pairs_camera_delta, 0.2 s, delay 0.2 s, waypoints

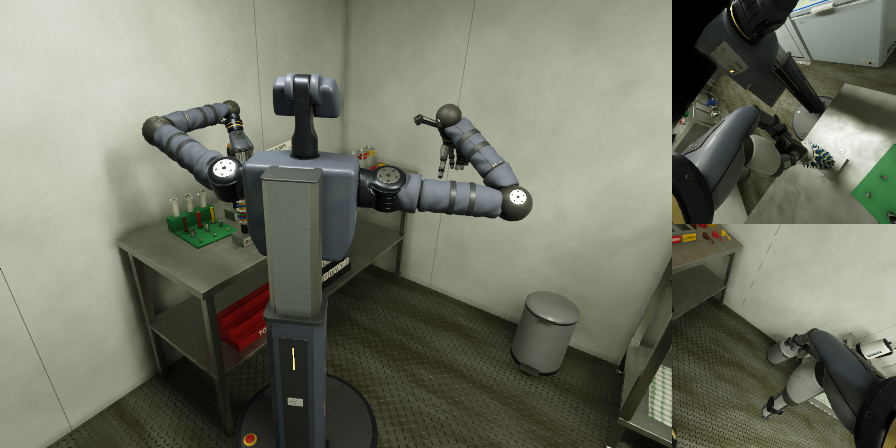R 373 -179 1313, -2 89 46, 59 -36 72, 96, tips 15 -12 123, 21 106 124, 4 106 125, -13 107 122, -28 104 102. L -363 -208 1477, -1 89 46, -48 -41 78, 20, tips 20 -29 124, 22 -66 126, 6 -61 124, -10 -43 56, -22 -42 51. Base. Camera 1613, 2 -89 -46

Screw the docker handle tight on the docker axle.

R: position x=-1 y=-1 z=+0 thumb thumb_x=+0 thumb_y=+0 thumb_z=+0 | L: position x=-1 y=+1 z=+1 rotation rx=+0.1 ry=+0.5 rz=+0.4 grip=-15 thumb thumb_x=-2 thumb_y=-3 thumb_z=+0 index index_x=+0 index_y=+2 index_z=+0 middle middle_x=+0 middle_y=+1 middle_z=+0 ring ring_x=-1 ring_y=+0 ring_z=+0 little little_x=+1 little_y=+1 little_z=+0 | base forward=+0 left=+0 turn_left=+0.0
